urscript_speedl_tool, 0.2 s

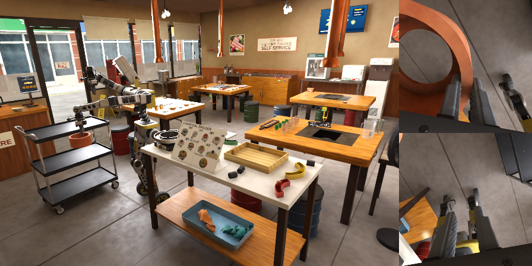R -968 366 2241, 0 100 0, -63 0 77, 24. L -1001 654 1963, 0 100 0, -13 0 99, 13. Base. Camera 798, -1 33 94, 100 3 0

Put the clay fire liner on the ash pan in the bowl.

speedl(in_tool([0.000, 0.000, 0.000, 0.00, 0.00, 0.00]), a=5) # right
rq_move(200) # right
speedl(in_tool([-0.005, -0.001, 0.001, 0.00, 0.00, 0.00]), a=5) # left
rq_move(254) # left
set_base([-0.274, -0.003, 0.17])
